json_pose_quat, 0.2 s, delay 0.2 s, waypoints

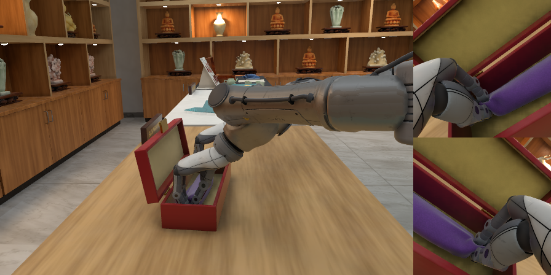R 747 -19 834, 13 -1 -99, 99 -3 13, 0, tips 17 41 135, 24 56 136, 7 55 136, -11 51 132. L 752 198 833, 13 -1 -99, -99 3 -13, 0, tips 18 -49 134, 25 -64 136, 6 -50 135, -11 -51 132. Base. Camera 619 889 1165, 13 -96 -25, -99 -13 -3
{"right": {"position": [0.747, -0.019, 0.834], "rotation": [0.046, 0.716, 0.695, 0.044], "gripper": 0.000, "thumb": [0.017, 0.041, 0.135], "index": [0.024, 0.056, 0.136], "middle": [0.007, 0.055, 0.136], "ring": [-0.011, 0.051, 0.132]}, "left": {"position": [0.752, 0.198, 0.833], "rotation": [0.044, -0.695, 0.716, -0.046], "gripper": 0.000, "thumb": [0.018, -0.049, 0.134], "index": [0.025, -0.064, 0.136], "middle": [0.006, -0.050, 0.135], "ring": [-0.011, -0.051, 0.132]}, "base": [0.000, 0.000, 0.000]}

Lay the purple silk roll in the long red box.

{"right": {"position": [0.746, -0.019, 0.832], "rotation": [0.046, 0.716, 0.695, 0.042], "thumb": [0.019, 0.059, 0.128], "index": [0.023, 0.047, 0.132], "middle": [0.007, 0.052, 0.133], "ring": [-0.011, 0.055, 0.132]}, "left": {"position": [0.750, 0.198, 0.831], "rotation": [0.043, -0.695, 0.716, -0.046], "thumb": [0.019, -0.061, 0.128], "index": [0.023, -0.053, 0.132], "middle": [0.006, -0.050, 0.133], "ring": [-0.011, -0.055, 0.132]}, "base": [0.000, 0.000, -0.001]}
